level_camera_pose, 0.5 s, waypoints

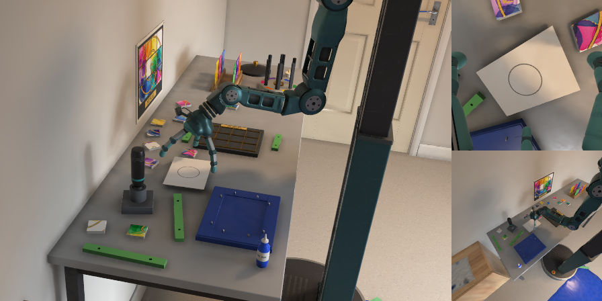R -50 849 1507, -20 98 -5, 90 20 38, 148, tips 0 -96 145, 84 48 145, -84 48 145. Base. Camera 916, 4 48 88, 100 -8 0
R487712627480598495590520538148t500500500i500500500m500500500 B500500500

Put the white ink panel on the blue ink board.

R487725627500600500592500539148
